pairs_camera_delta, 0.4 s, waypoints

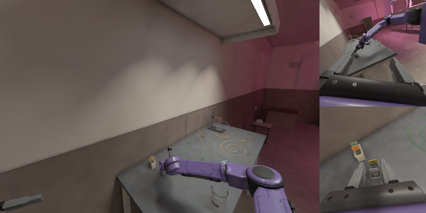R 28 369 770, -20 37 90, 97 -6 24, 40. L -339 301 308, 91 -2 42, 34 61 -71, 94. Base. Camera 1487, 0 -97 -23

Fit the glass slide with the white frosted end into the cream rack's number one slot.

R: position x=+0 y=+0 z=+0 grip=-3 | L: position x=+0 y=+0 z=+0 | base forward=+0 left=+0 turn_left=+0.0
